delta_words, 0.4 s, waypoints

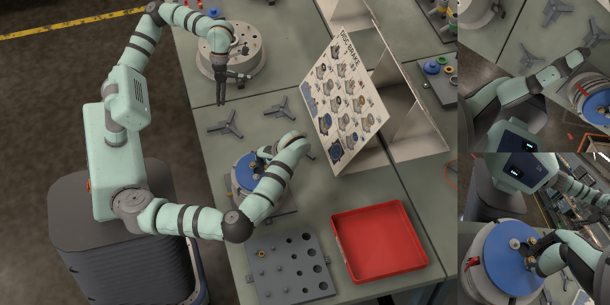R 7 1517 1054, 0 100 -1, -76 0 65, 9, tips 6 28 103, 18 47 105, 4 53 105. L -121 1432 1273, 0 42 -91, 19 -89 -41, 71, tips 101 -4 42, 19 -89 104, 4 -85 108. Base. Camera 2545, -6 80 59, 100 7 0

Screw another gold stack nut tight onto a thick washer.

R right 3 up 1 away 4 cw 23 tipright 1 close 9t516524491i499488494m500489496 L right 1 down 1 away 3 tipaway 0 open 1t500500500i500499500m500499499 B500500500
